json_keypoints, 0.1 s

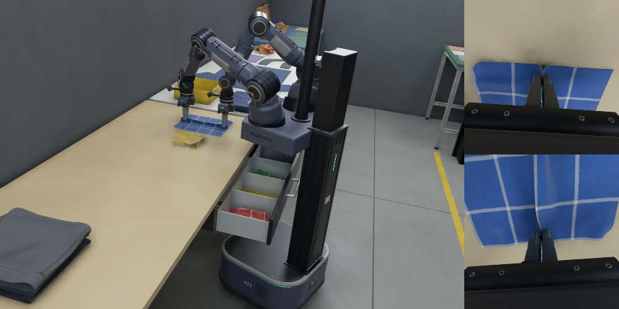R 376 27 823, -1 0 -100, 35 -94 0, 2. L 573 101 823, 0 0 -100, 35 -94 1, 2. Base. Camera -881 1708 1633, 52 -74 -42, -79 -61 8
{"right": {"points": [377.0, 26.9, 943.3, 372.3, 37.0, 823.3, 380.1, 16.2, 823.4]}, "left": {"points": [572.4, 101.6, 942.6, 576.7, 90.6, 822.6, 568.9, 111.5, 822.5]}, "base": [0.0, 0.0, 0.000]}

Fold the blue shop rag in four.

{"right": {"points": [375.1, 30.2, 961.8, 371.0, 39.2, 841.8, 378.1, 20.5, 841.8]}, "left": {"points": [571.6, 103.6, 960.8, 575.5, 93.7, 840.8, 568.4, 112.4, 840.7]}, "base": [0.0, 0.1, 0.000]}
